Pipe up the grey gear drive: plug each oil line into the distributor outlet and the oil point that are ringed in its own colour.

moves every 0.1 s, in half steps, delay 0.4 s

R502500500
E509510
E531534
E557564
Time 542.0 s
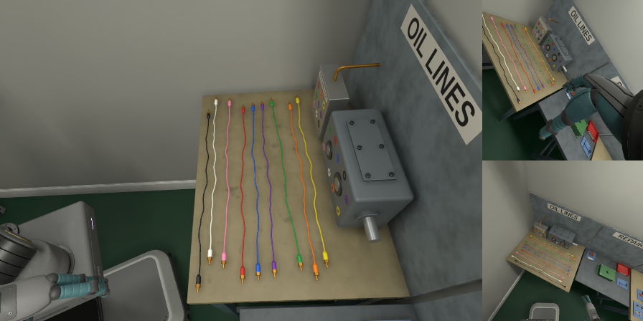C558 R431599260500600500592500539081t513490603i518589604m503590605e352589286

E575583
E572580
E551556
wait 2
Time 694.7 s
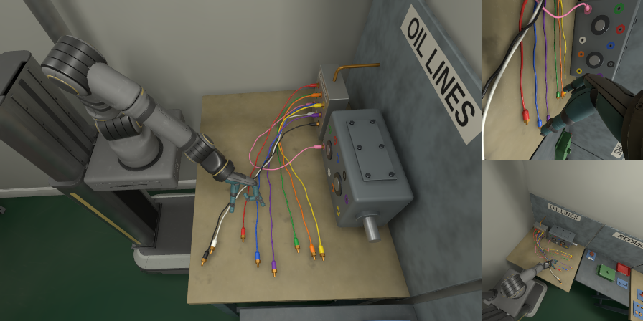C558 R488683325505573432598509517054t513494605i512585605m505537562e414581357

R450540460503534494500
R467538478
R483526490
hold
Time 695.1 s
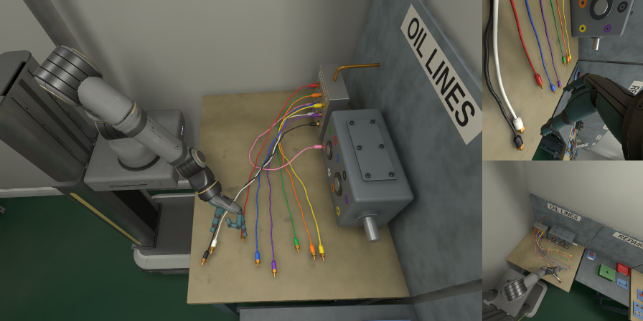C558 R474687308485576437598502479054t513494605i512585605m505537562e412584349

R498506500
hold
hold
hold
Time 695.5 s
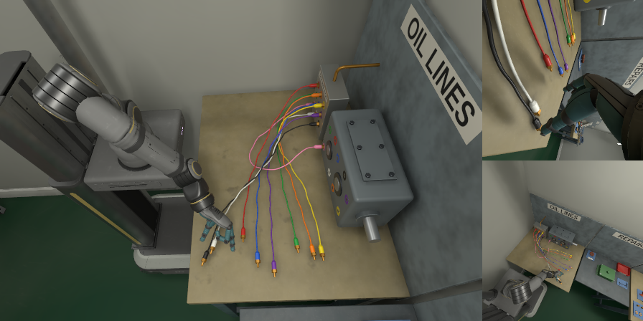C558 R468692304479577439595500468054t513494605i512585605m505537562e412587344

R487494494511486509500
R470488488522470515500
R446484491533456522500
R428486501538452525500
R417494511538454527500
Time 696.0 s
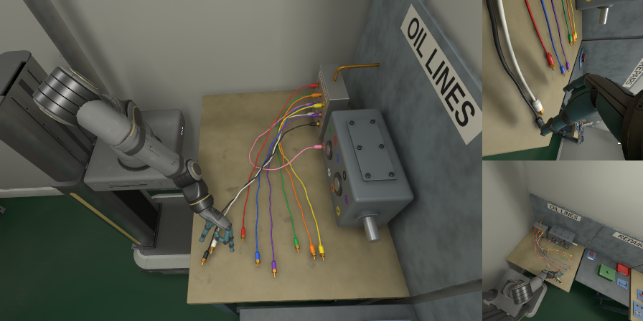C558 R468692304479577439595500468054t513494605i512585605m505537562e412587343

R417502517532460526500
R433512515522472517500
R453520512
R475526509
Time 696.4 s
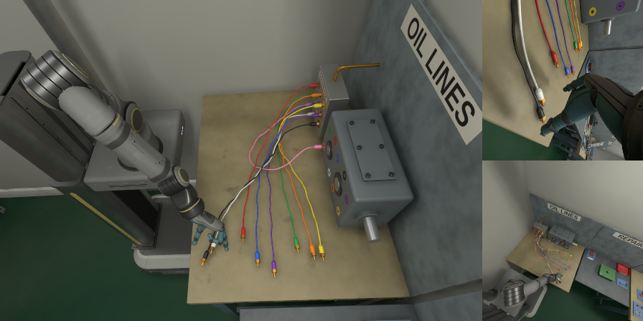C558 R462691303483583447598511486054t513494605i512585605m505537562e406582351

R489526506502498502500
R498524502
R504518499
R508512497
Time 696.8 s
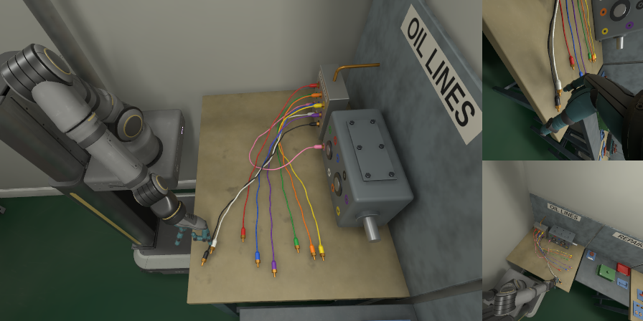C558 R451692306483588455597522506054t513494605i512585605m505537562e397582353

R510506497
R516502496
R520500495
R524498495
